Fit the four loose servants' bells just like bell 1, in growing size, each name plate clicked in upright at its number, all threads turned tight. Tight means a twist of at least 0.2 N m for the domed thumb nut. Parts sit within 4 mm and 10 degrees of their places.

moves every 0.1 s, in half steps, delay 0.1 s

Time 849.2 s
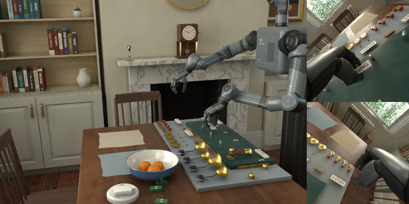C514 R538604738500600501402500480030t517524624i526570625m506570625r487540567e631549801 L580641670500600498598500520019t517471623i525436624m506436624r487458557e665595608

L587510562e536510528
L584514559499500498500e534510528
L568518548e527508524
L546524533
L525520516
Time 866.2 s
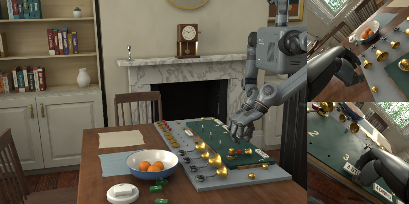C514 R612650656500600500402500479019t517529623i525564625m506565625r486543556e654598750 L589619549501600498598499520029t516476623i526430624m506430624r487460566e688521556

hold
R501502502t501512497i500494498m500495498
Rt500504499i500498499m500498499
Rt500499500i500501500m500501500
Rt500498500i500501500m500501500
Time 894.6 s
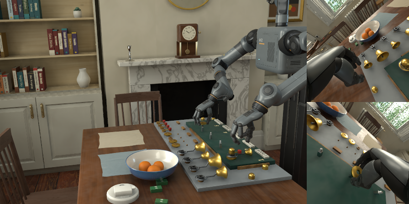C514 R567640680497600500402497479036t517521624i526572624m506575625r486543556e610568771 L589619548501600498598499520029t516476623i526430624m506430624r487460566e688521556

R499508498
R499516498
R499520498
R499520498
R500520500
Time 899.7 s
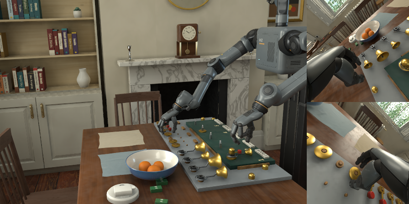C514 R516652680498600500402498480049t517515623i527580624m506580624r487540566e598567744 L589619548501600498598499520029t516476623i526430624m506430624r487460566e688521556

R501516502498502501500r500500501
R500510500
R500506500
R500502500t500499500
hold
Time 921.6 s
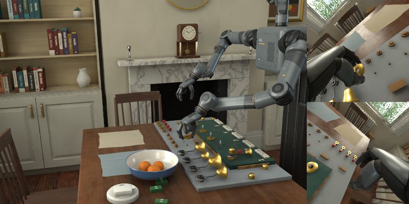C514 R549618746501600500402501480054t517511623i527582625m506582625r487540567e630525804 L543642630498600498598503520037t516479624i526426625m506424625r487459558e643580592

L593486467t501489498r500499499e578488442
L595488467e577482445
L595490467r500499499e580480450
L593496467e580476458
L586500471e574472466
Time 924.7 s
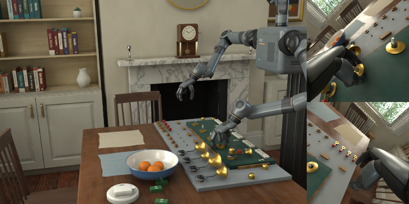C514 R549618746500600500402500480054t517511623i527582625m506582625r487540567e630525804 L581651617498600498598502521039t516479623i526425625m506423624r486458557e679577576

Lt501512500i501493500m500495500r500501505
Lt501512500m500497500r500502506
Lt501510500r500501506
Lt500507500r500501505
hold
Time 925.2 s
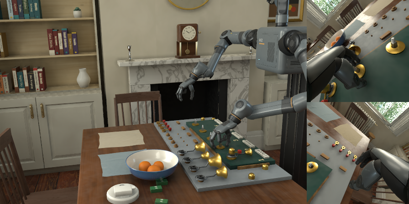C514 R549618746500600500402500480054t517511623i527582625m506582625r487540567e630525804 L581651617498600498598502521056t517490623i527417625m506418624r487460563e679577576

L500500500r500500502
L500490500t499501500
L499478498t499499500r500500501
L495466483t500496500e498476478
L492458463t500495500
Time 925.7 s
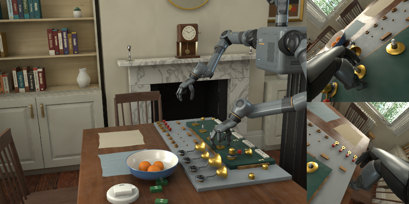C514 R549618746500600500402501480054t517511623i527582625m506582625r487540567e630525804 L581649617498600498598502521060t517494623i527417625m506418624r487460566e679576575

L486460438
L482470416
L482476406499502498500
L481482402
L479486402e495448472
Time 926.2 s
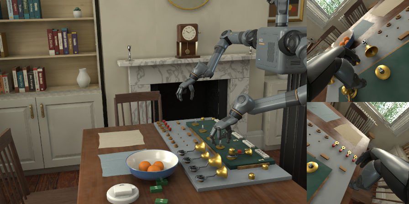C514 R549618746500600500402500480054t517511623i527582625m506582625r487540567e630525804 L578640599499600498598501520056t517489623i527417625m506418624r487460567e680564566

L481488402
L481488402
L481490402
L479492402499500498500
L479496404
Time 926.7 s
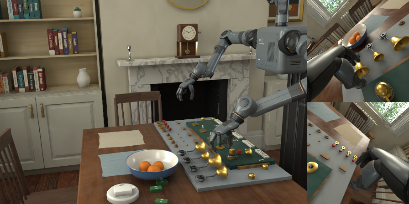C514 R549618746500600500402500480054t517511623i527582625m506582625r487540567e630525804 L572637571500600498598501520055t517489623i527417625m506418624r487460567e678552560

L480504406
L484510413
L488520437500498500500
L492526463
L498518484
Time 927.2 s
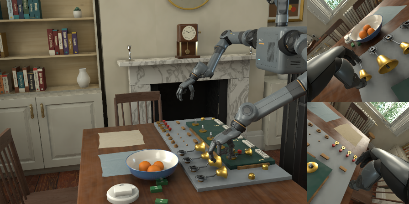C514 R549618746500600500402500480054t517511623i527582625m506582625r487540567e630525804 L568638548501600499598499520055t517489623i527417625m506418624r487460567e670548559

hold
hold
hold
L500514500499500498500
L499526502
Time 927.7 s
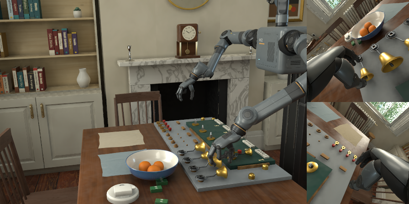C514 R549618746500600500402500480054t517511623i527582625m506582625r487540567e630525804 L567641546501600498598499521055t517489623i527417625m506418624r487460567e669549560

L499530502
L500530500
L500530500
L502528499
L500522500
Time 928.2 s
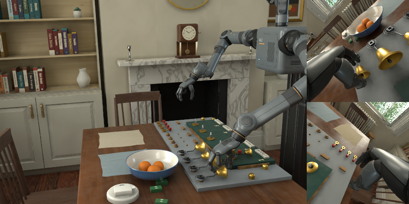C514 R549618746500600500402500480054t517511623i527582625m506582625r487540567e630525804 L567649546502600498598498521055t517489623i527417625m506418624r487460567e667555562

L500516500
L500508500
hold
hold
hold
L500500500
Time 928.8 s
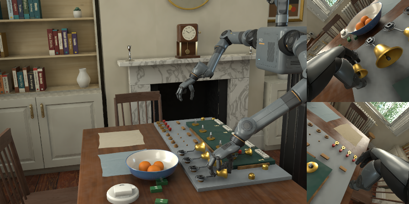C514 R549618746500600500402500480054t517511623i527582625m506582625r487540567e630525804 L567652546502600498598499521055t517489623i527417625m506418624r487460567e666557563

Lt500497500i500503500m500503500
Lt500495500i500505500m500505500
Lt500495500m500505500
Lt500495500i500505500m500505500
Lt500496500i500505500m500505500
Lt500496500i500505500m500505500
Lt500496500i499505500m500501500
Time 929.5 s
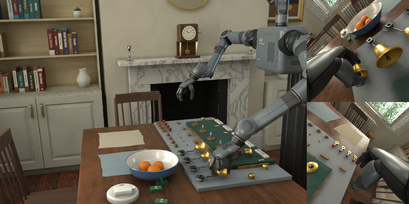C514 R549618746500600500402500480054t517511623i527582625m506582625r487540567e630525804 L567652546502600498598499521043t517483623i526424625m506424625r487460567e666557563

Li500501500m500499500
Lt500496500
Lt500496500i500499500
Lt500496500
Lt500501500i500502500m500501500
Lt500494499i500506499m500505499r500500499
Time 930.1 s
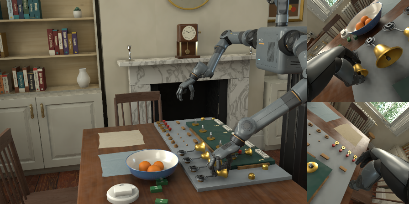C514 R549618746500600500402500480054t517511623i527582625m506582625r487540567e630525804 L567652546502600498598498521037t517477624i526425625m506424625r487460567e666557563

Lt501485497i499510498m500509498r500500497
L500498500t502478494i499512497m500511497
L500486500r500500497
L501472502t502479494i499512498m500511497r500500497
L502456508r500500497
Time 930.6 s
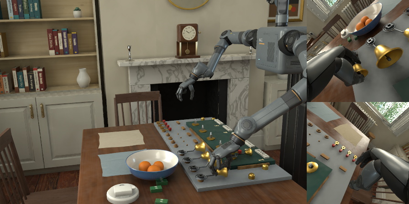C514 R549618746501600500402501480054t517511623i527582625m506582625r487540567e630525804 L567651546502600498598498521033t517475623i526427624m506426625r487460563e666557563

L505446519r500500497
L515446550r500500497e531466484
L523452579502502499500
L527466596r500499498
L529478602
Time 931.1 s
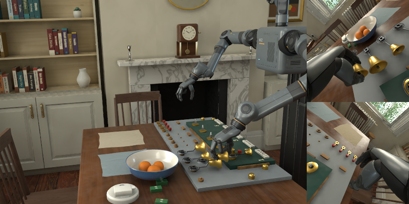C514 R549618746501600500402501480054t517511623i527582625m506582625r487540567e630525804 L571638559502600498598499520033t516476623i526427625m506426625r487460559e674549559

L529488604
L529494604t503479494r500499499
L529496604
L531496602e507526511
L529496604r500499499
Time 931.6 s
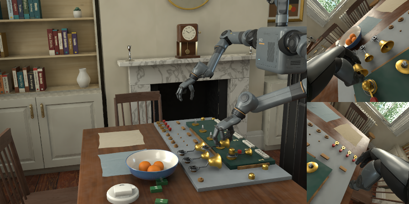C514 R549618746501600500402501480054t517511623i527582625m506582625r487540567e630525804 L579635588501600499598499520033t517476623i526427625m506426625r487458557e681554561

L529496604
L529496604
L529496602
L531498602e492548531
L531496602e486548535
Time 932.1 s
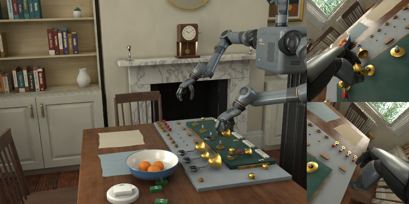C514 R549618746500600500402501480054t517511623i527582625m506582625r487540567e630525804 L587634616501600499598499520033t517476623i526427625m506426625r486457556e681566567

L529496604500502500500e484552541
L527498604e484554548
L526502601e483554554
L527508594e483548554
L521514573
